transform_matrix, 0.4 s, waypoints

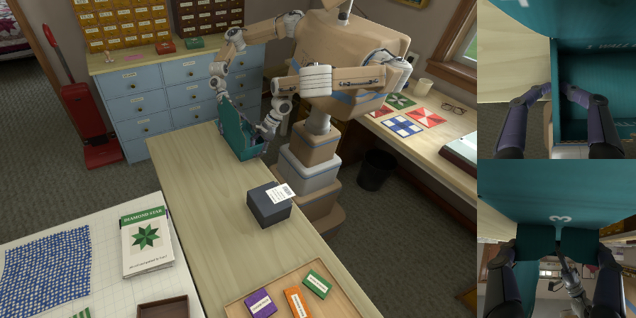R 419 -92 34, 0 85 -53, -100 -1 -2, 125, tips 0 -70 147, 0 71 147. L 416 87 26, 46 1 -89, 0 -100 -1, 8, tips 0 12 143, 0 -12 145. Base. Camera 823 787 781, -31 -64 -70, -90 43 0
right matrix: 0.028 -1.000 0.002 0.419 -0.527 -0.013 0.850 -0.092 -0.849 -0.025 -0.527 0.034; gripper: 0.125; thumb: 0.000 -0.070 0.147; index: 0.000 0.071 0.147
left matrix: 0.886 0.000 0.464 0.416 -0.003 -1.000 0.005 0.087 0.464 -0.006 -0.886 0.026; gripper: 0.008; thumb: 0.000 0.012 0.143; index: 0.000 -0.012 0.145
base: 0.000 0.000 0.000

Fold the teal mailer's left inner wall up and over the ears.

right matrix: 0.025 -1.000 0.007 0.419 -0.528 -0.008 0.849 -0.091 -0.849 -0.025 -0.528 0.033; gripper: 0.110; thumb: 0.000 -0.066 0.148; index: 0.000 0.062 0.150
left matrix: 0.886 0.000 0.464 0.416 -0.003 -1.000 0.005 0.088 0.464 -0.006 -0.886 0.026; gripper: 0.040; thumb: 0.000 0.033 0.146; index: 0.000 -0.025 0.145
